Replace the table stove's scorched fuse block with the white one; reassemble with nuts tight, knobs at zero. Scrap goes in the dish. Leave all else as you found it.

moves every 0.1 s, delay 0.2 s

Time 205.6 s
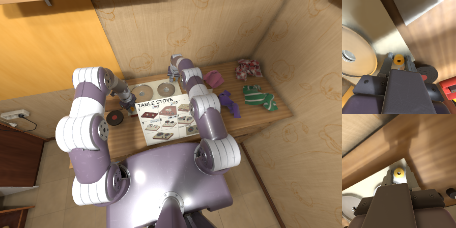C562 R506691428494597525599503513036e523609350 L437693360501600500471500404036e441580319

R501498499504445485500 L500499499500443500500
R500498498503448486500 L500499499500443499500
R500498498502467491500 L500500499500443499500
R500499498501491498480 L500500499499442499500
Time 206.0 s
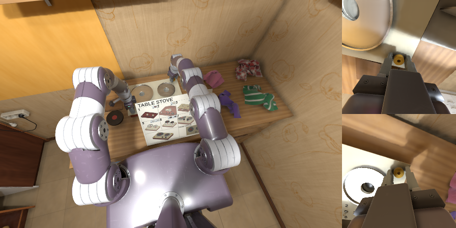C562 R506691428494597525559483579036e523609350 L437693360501600500552500414036e441580319

R500499498499519505500 L500499499499443500500
R500499499498540510500 L500499499500443500500
R501499499497551513500 L500499499500443500500
R501499499497549513500 L500499499500442499500
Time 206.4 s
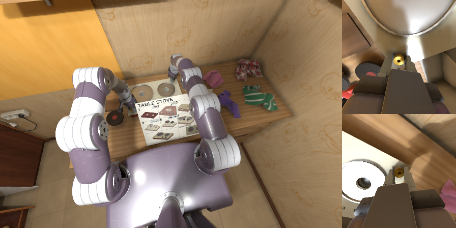C562 R506691428494597525573487567027e523609350 L437694360500600500598500481036e441580319

R501500499498532508500 L500499500500442499500
L501499499500443500500
R500499499500502501500 L501499499500443500500
L501499499500443499500
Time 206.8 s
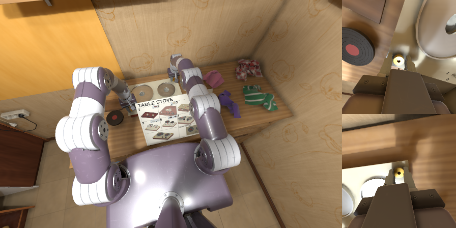C562 R506691428495597525596498527026e523609351 L437693360500600500580500560036e441580319

L500499499500443499500
L500499499499442500500
L500499500499442500500
L500499500500443500500
